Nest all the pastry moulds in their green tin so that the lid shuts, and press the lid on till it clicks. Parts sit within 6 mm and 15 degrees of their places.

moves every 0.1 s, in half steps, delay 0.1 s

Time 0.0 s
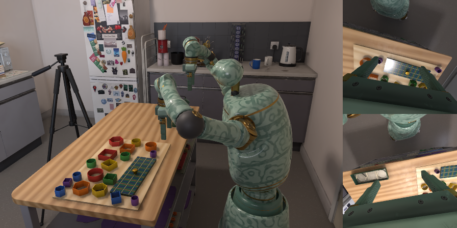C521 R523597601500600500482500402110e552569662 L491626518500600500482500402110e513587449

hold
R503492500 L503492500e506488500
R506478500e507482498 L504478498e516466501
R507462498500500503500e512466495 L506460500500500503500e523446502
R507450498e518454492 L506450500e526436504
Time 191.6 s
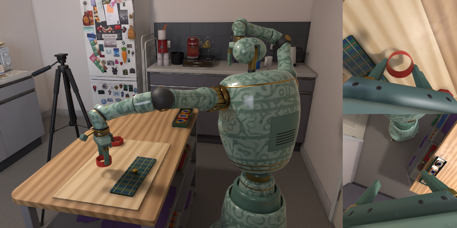C521 R595577655500600500411500453110e663548664 L422657515499600499446500584066e490579496

L563496594e510484498
L563496594
L562496593
L563496591
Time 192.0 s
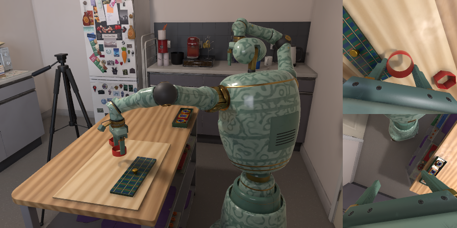C521 R595577655500600500411500453110e663548663 L436656535500600500446500584066e492574496

L565496593
L565498593
L565500593e472514526
L562500593e466526529
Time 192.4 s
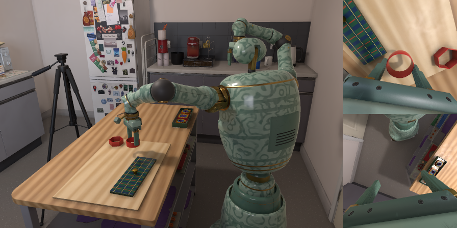C521 R595577655500600500411500453110e663548663 L450655555500600500446500584066e489572500

L562498593e461534535
L563498591e457544542
L562500590e453562549
L562502590e451588561
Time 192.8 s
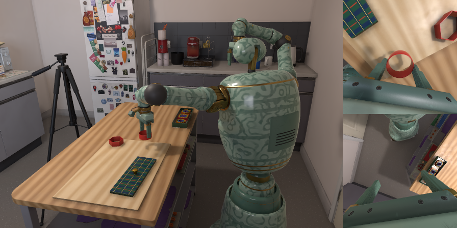C521 R595577655500600500411500453110e663548663 L464655575500600500446500584066e480580507

L562502590500500500500
L562502590
L560502592e475624606
L560502592e485588616
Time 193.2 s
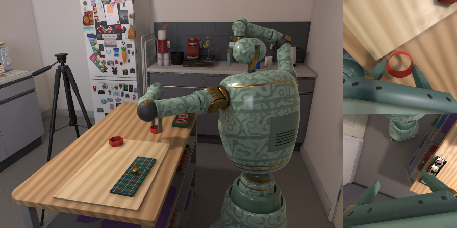C521 R595577655500600500411500453110e663548663 L477656595501600500446501584066e471604523

L562500593501500501500e494560618
L563502591e502542615
L562502590e509528613
L562504590e516518611
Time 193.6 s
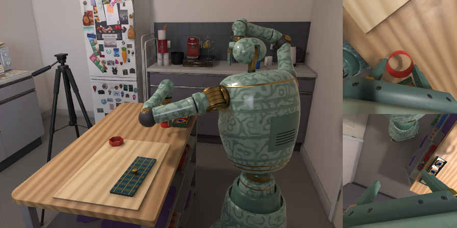C521 R595577655500600500411500453110e663548663 L491656616500600500446500584066e469619549

L562504590e523516606
L560504589e531514600
L555506579e535512587
L549506568e535510572
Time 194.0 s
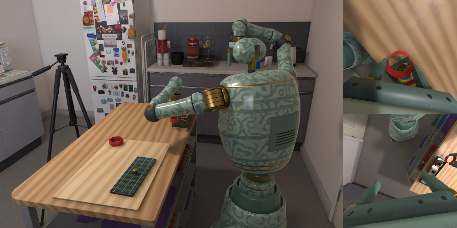C521 R595577656500600500411500454110e663548663 L504657636500600499446500584066e474623573

L532506548
L519504527
L509502511
L503500503
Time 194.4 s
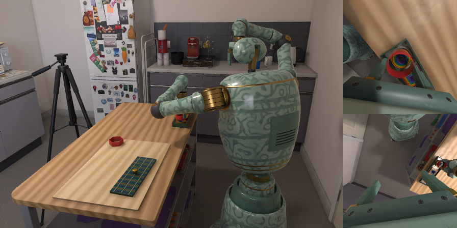C521 R595577656500600500411500453110e663548664 L512658647500600500446500584066e480624585

hold
hold
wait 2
L500500497
hold
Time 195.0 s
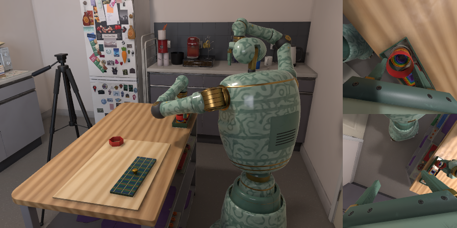C521 R595577655500600500411500453110e663548664 L512658647500600500446500584066e480624585

hold
hold
L497508500
L494518500
L497526500
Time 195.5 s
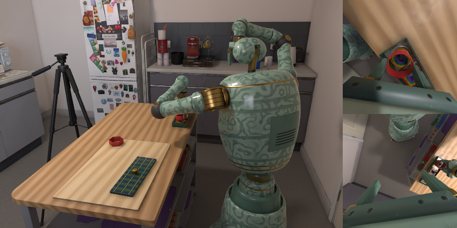C521 R595577655500600500411500453110e663548664 L512659647500600500446500584066e480625585

L500528500
L500532500
L500536500
L500528500e511530494
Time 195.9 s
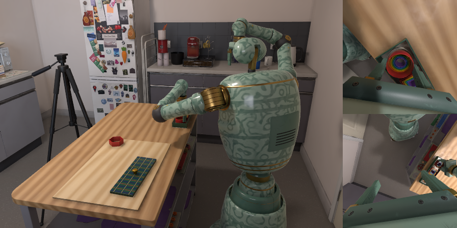C521 R595577655500600500411500453110e663548664 L512667647500600500446500584066e483631583

L500514500
L501506499
hold
hold
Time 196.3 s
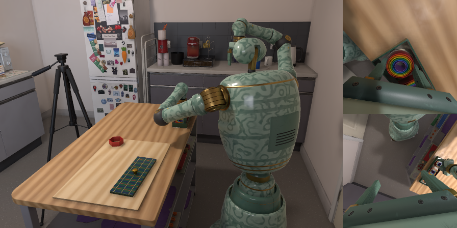C521 R595577655500600500411500453110e663548663 L512670647500600500446500584066e483633583

L500502497500500500510
L500502497500500500509
hold
hold
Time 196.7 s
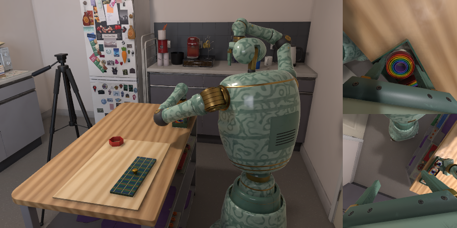C521 R595577655500600500411500453110e663548664 L512670647500600500446500584075e483634582

L500494500
L500470500
L498450496
L481456483500504500500
L457474467500510500504
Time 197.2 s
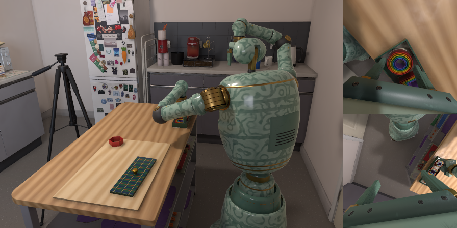C521 R595577655500600500411500453110e663548663 L511664647500600500446500584075e481629583

L435484453500512500500e471494442
L420488442500512500500e470498428
L416490438499512499500e473496422
L414494437497512500500e479494422
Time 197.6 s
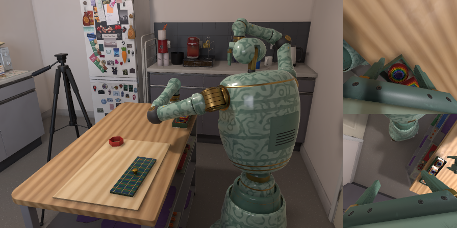C521 R595577655500600499411500453110e663548664 L498660638500600501453499588079e475627571

L414496437499512501500e483494423
L414496437499510501500e487494424
L414496437499510501500e492494428
L414496437499512501500e495494434
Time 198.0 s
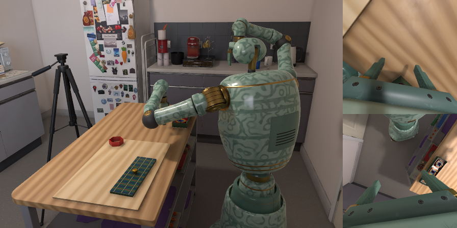C521 R595577655500600499411500453110e664548664 L479659624501600500461500592079e471625555

L414498437499512501500e498494439
L414498437499512501500e501492445
L414500437500512500500e503492452
L414500437499510501500e505496459
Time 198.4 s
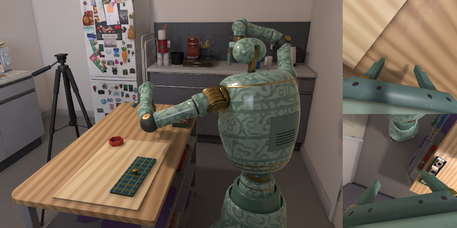C521 R595577655500600500411500453110e663548663 L460659610500600500470500595079e471624541

L413502438499510501500
L413502438499512501500
L413504438499512501500
L414504440500512503500e505512497
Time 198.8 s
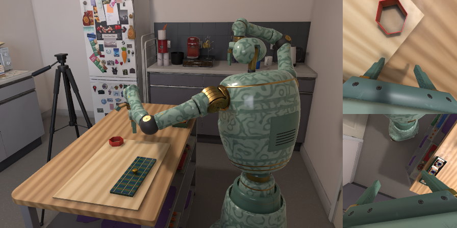C521 R595577655500600500411500453110e664548664 L441660596501600500478500598079e472623533

L423504445500512503500e505516507
L435508453499510501500e502512513
L453506466499508501500e501510514
L472506480
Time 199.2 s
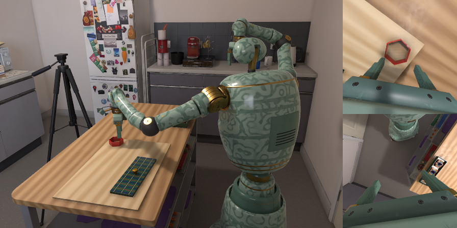C521 R595577655500600500411500453110e664548664 L424661584501600501487500599079e472625534

L488502492499502501500
hold
hold
hold
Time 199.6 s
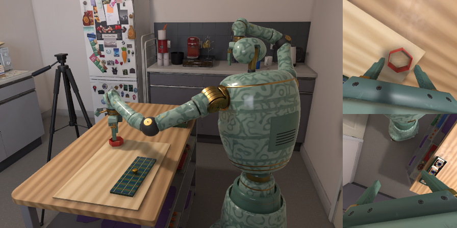C521 R595577655500600500411500453110e663548664 L420662581501600500489500599079e472626536

hold
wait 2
L503500500
hold
hold
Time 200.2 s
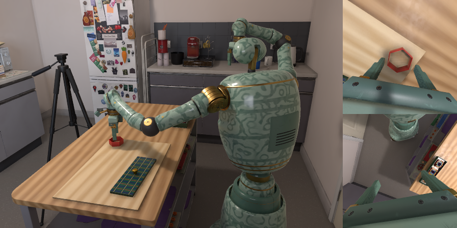C521 R595577655500600500411500453110e663548664 L420662581500600500489500599079e472626536

L500498500
hold
L501504499
L503514497
L504524498
L503532500
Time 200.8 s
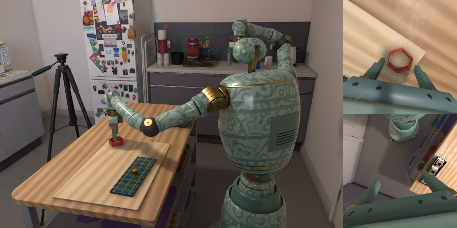C521 R595577655500600500411500453110e663548664 L420663581500600500489500599079e473627535

L500528500
hold
L500502497499500501484
L501500499
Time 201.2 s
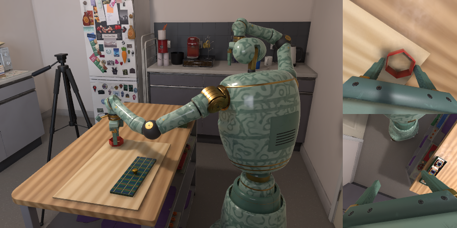C521 R595577655500600500411500453110e663548664 L421669581501600500489500599079e474630536

hold
hold
L500500500
L500500500501500501496
